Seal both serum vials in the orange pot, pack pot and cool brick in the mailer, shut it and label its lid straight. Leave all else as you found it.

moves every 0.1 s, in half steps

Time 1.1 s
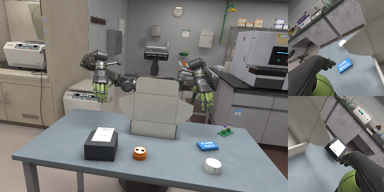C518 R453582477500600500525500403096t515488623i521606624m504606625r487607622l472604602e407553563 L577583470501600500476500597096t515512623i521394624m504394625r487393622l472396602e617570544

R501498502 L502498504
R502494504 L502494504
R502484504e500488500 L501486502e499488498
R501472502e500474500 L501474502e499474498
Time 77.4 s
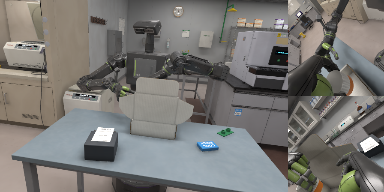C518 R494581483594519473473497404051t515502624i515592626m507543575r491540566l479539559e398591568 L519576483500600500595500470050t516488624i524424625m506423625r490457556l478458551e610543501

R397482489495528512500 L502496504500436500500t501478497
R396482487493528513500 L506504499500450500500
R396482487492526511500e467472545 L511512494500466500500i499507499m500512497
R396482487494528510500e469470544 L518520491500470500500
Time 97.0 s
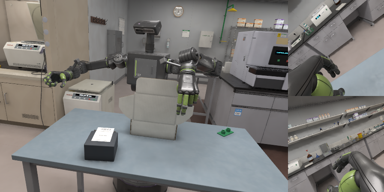C518 R394570475537535414420465452039t515520624i524574625m506574625r490540566l479539560e384569603 L544569416501600500510500599034t515478624i523429625m506429625r490460566l479461559e600537497

B459527536
B454530540
B455529539
B460526535
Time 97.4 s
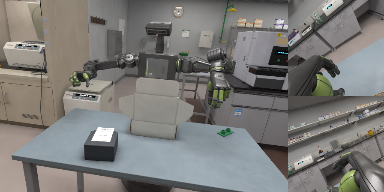C518 R429568479546535418426463443039t515520624i524574625m506574625r490540566l479539560e401569603 L585568437499600499499501600034t515478624i523429625m506429625r490460566l479461559e628537522

B470520528
B482512517
hold
hold
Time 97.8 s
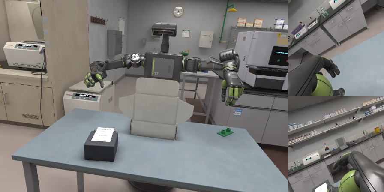C518 R444568481551535421430464439039t515520624i524574625m506574625r490540566l479539560e409569603 L601568448499600499493501600034t515478624i523429625m506429625r490460566l479461559e639537535

hold
hold
hold
hold
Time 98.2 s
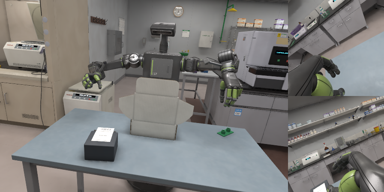C518 R442569479551535421429464439039t515520624i524574625m506574625r490540566l479539560e409569603 L599569446500600500493500600034t515478624i523429625m506429625r490460566l479461559e639537535

hold
hold
hold
hold
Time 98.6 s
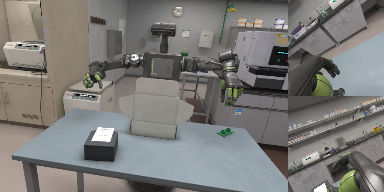C518 R442569480551535421429464439039t515520624i524574625m506574625r490540566l479539560e409569603 L600569447500600500493500600034t515478624i523429625m506429625r490460566l479461559e639537535

R523500488t500501500 L476486506494502501500
R548504475t500505500i500498500m500498500r500500499l500500499 L447474512488504499500
R565508461500498500500t500503500i500496500m500496500r499500500 L424466511484504499500
R572510453t500503500i500498500m500499500 L411462511482506500500
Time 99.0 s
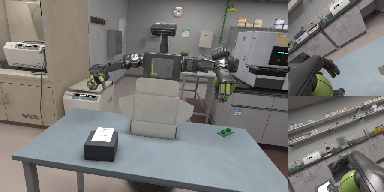C518 R451571474551535422430464438034t515523624i524572625m506572625r490540566l478539559e412575595 L590564448500600492495508600034t515478624i523429625m506429625r490460566l479461559e637536534

R572508453t500500501i500498500m500498500r500500501l501500500 L405458512479506500500
R564506459500500500500t500503500m500499500r501500500e538528439 L405458514479506500500e466478486
R550504471t500499500i500501500m500501500 L405456517480506501500
R534500482t500499500i500499500m500500501 L405458517480506501500
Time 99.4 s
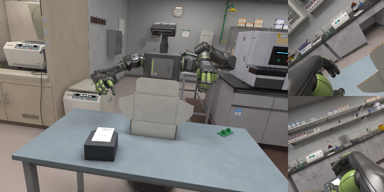C518 R464573464552535422430464438031t515524624i524571625m506571625r490540566l479539559e420582581 L569555450499597477500523597034t515478624i523429625m506429625r490460566l479461559e630531530

R517500493500498500500t500499500i500499500 L403460518479508500500
Ri500499500m500499500 L402462516479508500500
L402464516479506500500e444478484
L403466518480506501500
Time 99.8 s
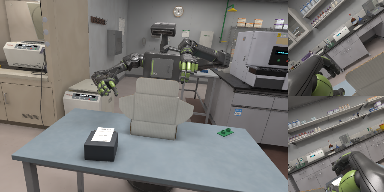C518 R466573463552535422431464437032t515523624i524570625m506570625r491540566l479539559e421583580 L547547453497593463505537593034t515478624i523429625m506429625r490460566l479461559e618528526

L403468518480506501500
L407472513479506500500
L417478510482506500500
L432490509485504501500e450494495
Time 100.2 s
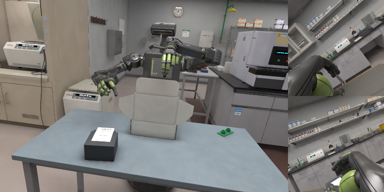C518 R466573463552535422431464437032t515523624i524570625m506570625r491540566l479539559e421583580 L526541456495586450509550586034t515478624i523429625m506429625r490460566l479461559e604525524

L463510506
L490522503
R505496502 L503518501500502500500
hold
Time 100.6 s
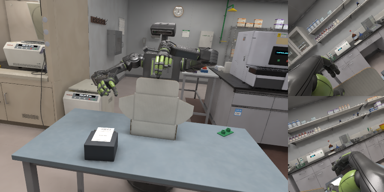C518 R466573463552535422431464437032t515523624i524570625m506570625r491540566l479539559e421583580 L520544456494584447510554584034t515478624i523429625m506429625r490460566l479461559e600526523

hold
L502498504
hold
hold
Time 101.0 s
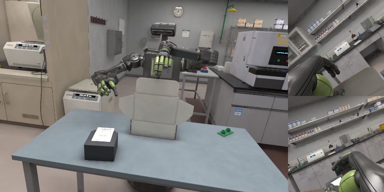C518 R466573463552535422431464437032t515523624i524570625m506570625r491540566l479539559e421583580 L520544456494584447510554584034t515478624i523429625m506429625r490460566l479461559e600526523

L505498502
R505496502
hold
hold
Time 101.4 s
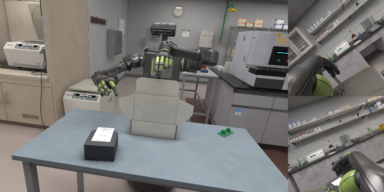C518 R466573463552535422431464437032t515523624i524570625m506570625r491540566l479539559e421583579 L521544456494584447510554584034t515478624i523429625m506429625r490460566l479461559e601526523

hold
L504514500t500495500i500503500m500504500
L504532498
L504536495498500501500t500495500i500503500m500504500
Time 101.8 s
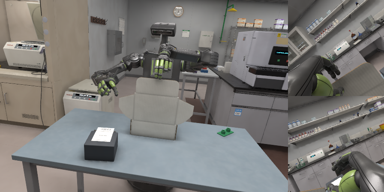C518 R466573463552535422431464437032t515523624i524570625m506570625r491540566l479539559e421583579 L521548456494584447510553584028t515474624i523431625m506431625r490460566l479461559e601528523

L503530496t500496500i500503500m500504500
L503516501i500503500
Li500503500
Lt500497499i500501500m500501500
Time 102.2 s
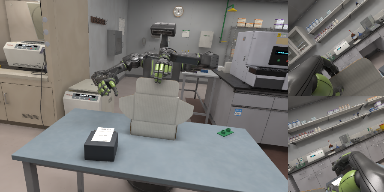C518 R466573463552535422431464437032t515523624i524570625m506570625r491540566l479539559e421583579 L521552455493584446510554583021t515471624i523435625m506435625r490460566l479461559e601531522

Lt500496500i500503500m500504500
Li500503500m500504500
L503498501t500497500i500503500m500505500
Lt500496500i500504500m500505500
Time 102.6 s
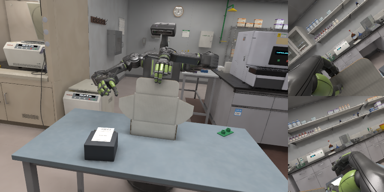C518 R466573463552535422431464437032t515523624i524570625m506570625r491540566l479539559e421583579 L521552455493584446510554583012t515467624i523438625m506440625r490460566l479461559e601531522

Lm500505500
Lt500497500i500504500m500505500
Lt500496500i500504500m500505500
Li500504500m500505500
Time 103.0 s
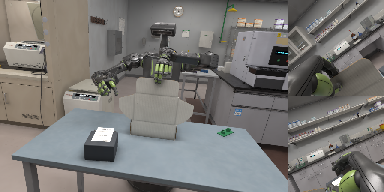C518 R466573463552535422431464437032t515523624i524570625m506570625r491540566l479539559e421583579 L521552455493584446510554583004t515463624i523443625m506445626r490460566l479461559e601531522

Lt500501500i500504500m500500499
Li500504500m500499499
Lt500496499i500500499m500503499
Lt500491498i499501499m500506499r500500499l500499499
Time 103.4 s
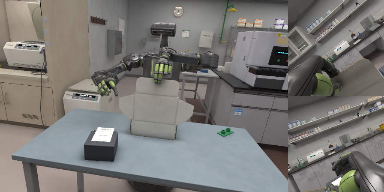C518 R466573463552535422431464437032t515523624i524570625m506570625r491540566l479539559e421583579 L521552455493584446510554583003t515463624i524445625m507446626r490460566l479461559e601531522

Lt501487496i499503498m499507497r500500497l501500497
Lt501488496i499504499m499507497l501500497
L505498504r500500497l501499497
L504500512489500501500r500500497l501500497
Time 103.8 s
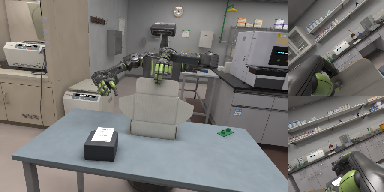C518 R466573463552535422431464437032t515523624i524570625m506570625r491540566l479539559e421583579 L521552455493584446510555583001t515461624i523445625m506446626r490460562l479460556e601531522

L507504521480498501500m499508496r500500497l500500498
L507508530472498503500r500500497l500500498e513510500
L507510535466500504500
L508514536463500504500r500499497l500499498
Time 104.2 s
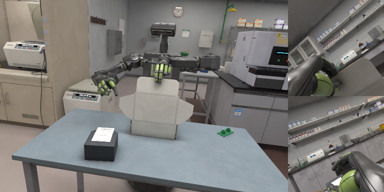C518 R466573463552535422431464437032t515523624i524570625m506570625r491540566l479539559e421583579 L521553461491569428509572569001t515461624i523444625m506446626r490460559l479460553e605533522

L507518535463498504500
L508524532463498504500
L507530530465500503500t501491497i499506498r500499499l500499499e493530495
L508540528465500503500e490534494
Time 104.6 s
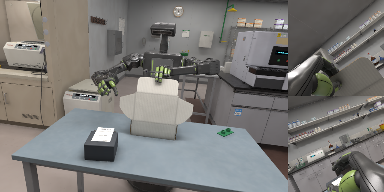C518 R466573463552535422431464437032t515523624i524570625m506570625r491540566l479539559e421583579 L522556468489546412506589546001t515459623i524442626m506445626r490459557l478459552e605539521

L506548524465498503500e483542493
L506558520465498503500t500494498i499509497m500510495r499499499e474552493
L506562515465498503500
L504558507465500503500e477568499
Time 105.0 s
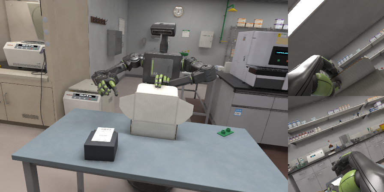C518 R466573463552535422431464437032t515523624i524570625m506570625r491540566l479539559e422583579 L523565473488521403502598521000t516458623i524445625m507445626r490458556l478459551e601549520

L504556503465500503500t500495499i498506498m499511495r500499499e479576502
L504550498468500503500e483576507
L503542494472498503500i499504498e487570509
L503530494479498502500t500491497i500503499e487554509
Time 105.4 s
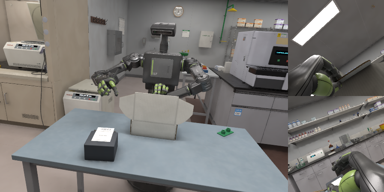C518 R466573463552535422431464437032t515523624i524570625m506570625r491540566l479539559e422583579 L523574472488498401499600498000t516461624i523446625m507446626r490457556l478459551e597564521

L503524494485500501500t500493497i500502499m499507496e491542509
L504510498493500499500t500497499i499501500m500503499e501524506
L506500506t500501500i499499500m500499500e509514504
L508492528t500503500i500497500m500498500e520522508
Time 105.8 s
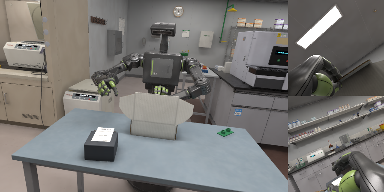C518 R466573463552535422431464437032t515523624i524570625m506570625r491540566l479539559e421583579 L523575473488493401499600493003t516462624i523444625m507444626r490457556l478459551e597570522

L513488550t500506500i500495500m500495499r500500501e529532512
L517486559501500502500t500515500i501486500m500485499r500501502l501502503e533538516
R502496504 L521482557502502504500t499513500i500483499m499484498r500502506l500502505e537538519
L538478537510504510500i500485499m499486498r500501504e553536524
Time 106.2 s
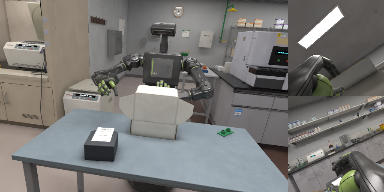C518 R466573463552535422431464437032t515523624i524570625m506570625r491540566l479539559e421583579 L526572483487494401498600494029t516474624i524430625m507430625r490459559l479460554e605577525

L556476511517508518500i500495500m499497499e565522524
L568476496519512524500i500503501m500503501r500500502l501500502e572500521
L570478490522514525500i500506501m500505501e571486519
L569478484523512526500r500500502l501500502e569480520
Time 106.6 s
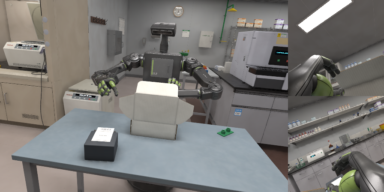C518 R466573463552535422431464437032t515523624i524570625m506570625r491540566l479539559e421583580 L540567483478509403481597513033t515477624i524429626m506429625r490459562l479461557e620578530

L565482481523512526500r500500502l500500502e564480523
L562488476523512526500r500500502e566480526
L559492471526512527500r500500502e562478528
L555494466526512527500e558476528
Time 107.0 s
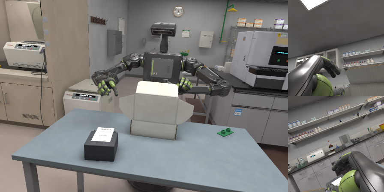C518 R466573463552535422431464437032t515523624i524570625m506570625r491540566l479539559e421583580 L553566476466522408464587534032t515477624i524430626m506430625r490459565l478461559e634574535

L553498463523514526500r500501501e553478531
L548502459523514526500r500501501e545478528
L545506453525512525500
L542508451525512525500
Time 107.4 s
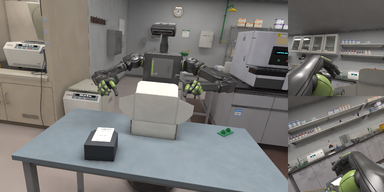C518 R466573463552535422431464437032t515523624i524570625m506570625r491540566l479539559e421583579 L561567468454530416454573551032t515477624i524430626m506430625r490460566l478461559e645569541

L540512447523512526500
L539512445523512526500
L538512448525512525500
L536510454523512522500e515482510
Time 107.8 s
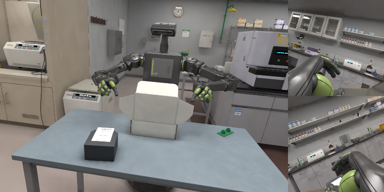C518 R466573463552535422431464437032t515523624i524570625m506570625r491540566l479539559e421583579 L569571456440534427448552568032t515477624i524430626m506430625r490460566l478461559e650566545

L533508460520510521500e510482506
L527504470516508517500e506486503
L517502482510506510500
L510500493
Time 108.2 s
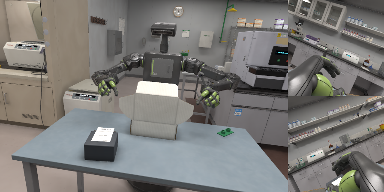C518 R467573463552535422431464437032t515523624i524570625m506570625r491540566l479539559e421583580 L574573449432535436447536577032t515477624i524430626m506430625r490460566l478461559e652563547

L504496498501500502500
hold
L499498503
R504500503 L496500505i500501500
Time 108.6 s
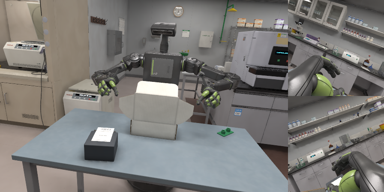C518 R467573463552535422431464437032t515523624i524570625m506570625r491540566l479539559e421583580 L574573448431535436447535577032t515477624i524430626m506430625r490460566l478461559e652563547

R519506501498502501500t500505499i500498500m500498499 L483508511499498498500t501496499i500503499m500502499r500500499
R534514500t500502500m500497500 L467516520497498499500t500497500i500502500m500503500r500499500
R542520498t500505499m500498500 L459524517497498499500t500495500i500503500m500502500r500500499
R542522498t500498500i500501500m500501500 L456524510t501491498i499505499m500504499r500500497l501500498
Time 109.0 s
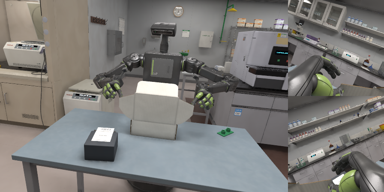C518 R474577462552535422431463438026t515527624i524568625m506568625r491540566l479539559e425588577 L567577451432534435446537576025t515473624i524433625m506432625r490460565l478461559e649567545

R538520498t500504499i500497499m500498499r499500499 L458522506t500499500i500502500m500501500r500500501l501500500e473516478
R531516499t500498500i500501500m500500501r499500500 L466516504t500503501i500498501m500499501l500500501
R519508501t500504500i500498500m500498500r500500499 L481508503i501497501r500500502
Rt500508499i500497500m500496499r500500497l500500497 L495502503
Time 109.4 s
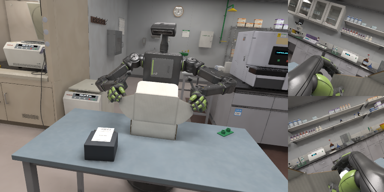C518 R479580462552535422430463438025t515527624i524568625m506568625r490540566l479539559e430592575 L561580452432534435446537576026t515473624i524433626m506432625r490460566l479461559e644570541

Rt501510498i499495499m500495498
Rt500501501i500497501m500496501r500500502l500500501 Lt500494500i500506500m500506500
R501498502t499498502i500498501
Rt499498502i501497501m500497501 Lt500494500i500507500m500506500
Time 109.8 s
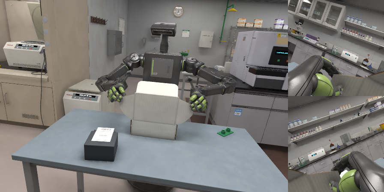C518 R479580462552535422431463438015t515532624i523563626m506562625r490540566l479539559e430592575 L561580452432534435446537576016t515468624i524438626m506437626r490460566l478461559e644570541

Rt500503501i500494500m500495500 Lt500495500i500507500m500506500
Rt500505500i500494500m500495500 Lt500496500i500507500m500506500
Rt500506500i500493500m500495500 Lt500496500m500506500
Rt500502500i500499500m500495500 Lt500501500i499502499m500506500
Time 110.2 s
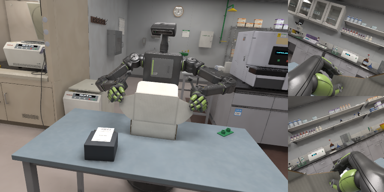C518 R479580462552535422431463438007t515535625i524558627m506557626r490540566l479539559e430592575 L561580452432534435446537576008t515466625i525442627m506444626r490460566l478461559e645570541

Rt500501499i500499499m500494500 Lm500506499
Rt500507498i499494498m500498499r500500499 Lt500492498i499507498m500502498r500500499
Rt501513496i499491497m500497497r500500497l500500498 Lt501485495i499509497m500503497r500500497l501500498
Rt502519494i498490497m500495496 Lt501483495i498509498m499504497
